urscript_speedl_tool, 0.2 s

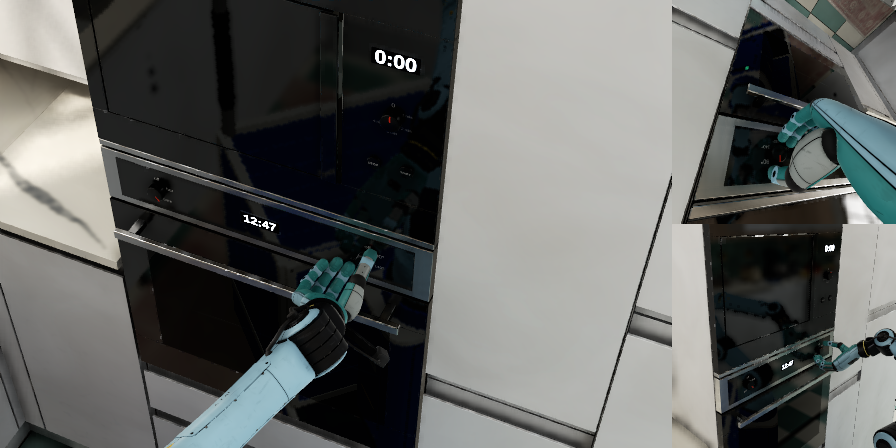R 44 1294 1185, 43 -9 90, -35 90 26, 42, tips 18 26 148, 25 85 149, 5 86 149, -15 87 145, -33 89 130. Camera 2391, 0 71 70, 100 0 0

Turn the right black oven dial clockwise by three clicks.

speedl(in_tool([0.000, 0.002, 0.005, 0.02, 0.03, 0.00]), a=5)
rq_move(175)
set_thumb([-0.001, 0.029, 0.000])
set_index([0.000, -0.014, 0.000])
set_middle([0.000, -0.018, 0.000])
set_ring([0.000, -0.016, 0.000])
set_little([0.000, -0.016, 0.000])
